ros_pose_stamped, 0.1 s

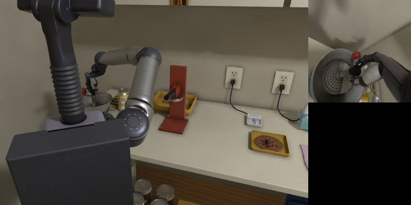R 609 -74 182, 0 0 -100, 89 46 0, 35, tips 12 15 105, 20 63 106, 6 63 105, -9 34 55. Base. Camera -572 -48 671, 86 -25 -44, -28 -96 -2
pose: {position: {x: 0.6093, y: -0.0735, z: 0.1819}, orientation: {x: 0.519, y: 0.855, z: 0.000, w: 0.001}}
gripper: {position: 0.0353}
thumb: {thumb_x: 0.0122, thumb_y: 0.0153, thumb_z: 0.1045}
index: {index_x: 0.0203, index_y: 0.0634, index_z: 0.1058}
middle: {middle_x: 0.0056, middle_y: 0.0629, middle_z: 0.1054}
ring: {ring_x: -0.0087, ring_y: 0.0340, ring_z: 0.0553}
base: {forward: 0.0000, left: 0.0000, turn_left: 0.000}

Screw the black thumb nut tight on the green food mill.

pose: {position: {x: 0.6094, y: -0.0734, z: 0.1819}, orientation: {x: 0.519, y: 0.855, z: 0.000, w: 0.001}}
gripper: {position: 0.0279}
thumb: {thumb_x: 0.0122, thumb_y: 0.0203, thumb_z: 0.1045}
index: {index_x: 0.0203, index_y: 0.0574, index_z: 0.1058}
middle: {middle_x: 0.0056, middle_y: 0.0579, middle_z: 0.1054}
ring: {ring_x: -0.0086, ring_y: 0.0340, ring_z: 0.0554}
